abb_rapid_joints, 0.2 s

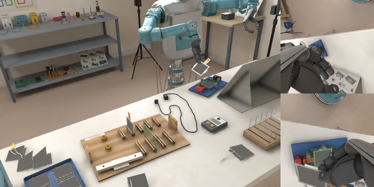R joints 81 47 -74 113 63 -84 -79, 522 -224 172, 78 -32 -53, -32 53 -79, 0, tips 16 41 125, 25 53 126, 7 54 125. L joints 90 71 -70 113 101 -63 -97, 499 279 271, 80 -2 -60, 34 84 43, 22, tips 15 -28 124, 24 -65 125, 6 -65 125. Torso joints 387. Base. Camera 1578 -1217 785, -76 41 -50, 50 86 -6
T_ROB_R: MoveAbsJ [80.8,47.1,-74.3,113.4,62.6,-84.2,-78.9], vmax, fine, tool0;
T_ROB_R: g_MoveTo 0.0;
T_ROB_R: Set_thumb [15.7,41.3,124.6];
T_ROB_R: Set_index [24.5,53.0,125.9];
T_ROB_R: Set_middle [6.7,54.4,125.5];
T_ROB_L: MoveAbsJ [90.1,71.5,-70.3,112.7,101.4,-63.3,-97.4], vmax, fine, tool0;
T_ROB_L: g_MoveTo 21.8;
T_ROB_L: Set_thumb [15.1,-28.4,124.2];
T_ROB_L: Set_index [24.1,-65.0,125.3];
T_ROB_L: Set_middle [6.5,-65.3,125.2];
Set_torso [387.3];
Set_base [0.0,0.0,0.0];

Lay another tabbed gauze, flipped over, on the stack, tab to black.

T_ROB_R: MoveAbsJ [81.0,37.6,-80.5,109.2,56.9,-87.8,-80.0], vmax, fine, tool0;
T_ROB_R: Set_thumb [17.4,52.3,120.7];
T_ROB_R: Set_index [22.8,46.8,123.8];
T_ROB_R: Set_middle [6.1,50.1,123.4];
T_ROB_L: MoveAbsJ [90.0,71.5,-70.3,112.7,101.4,-63.2,-97.5], vmax, fine, tool0;
T_ROB_L: g_MoveTo 21.6;
T_ROB_L: Set_thumb [15.1,-28.7,123.9];
T_ROB_L: Set_index [24.2,-65.0,125.2];
T_ROB_L: Set_middle [6.0,-65.0,125.1];
Set_base [0.0,-0.1,0.0];
